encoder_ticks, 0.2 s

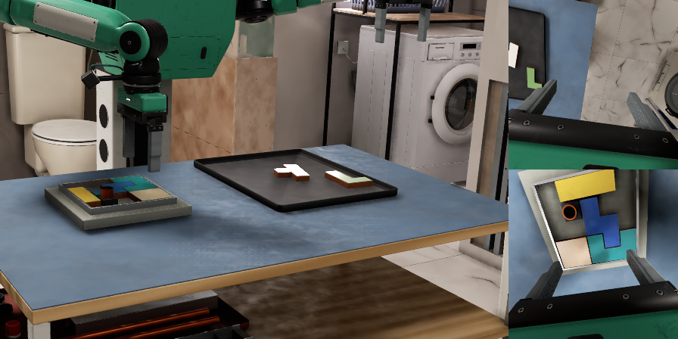R joints 98 46 -107 85 -84 80 127, 666 -321 91, 0 0 -100, -100 -1 0, 100. L joints 111 57 -94 100 -76 102 -137, 567 343 281, 0 0 -100, 0 100 0, 110. Torso joints 618. Camera 2019 -912 476, -82 50 -26, 51 86 4
3164,2575,836,3014,1095,2955,3491,100,3315,2702,978,3184,1181,3205,494,110,618

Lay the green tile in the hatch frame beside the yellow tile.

3163,2511,850,3019,1099,2961,3562,100,3315,2702,978,3185,1181,3205,494,110,619
